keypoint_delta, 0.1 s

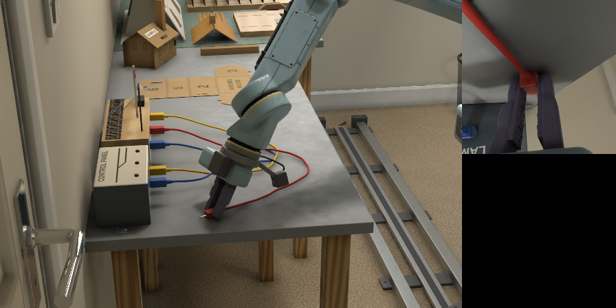R -38 634 1159, -41 87 -27, 55 0 -83, 13. Camera 651, -1 42 91, 100 2 0

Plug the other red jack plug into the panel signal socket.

R499495500506500490492500511
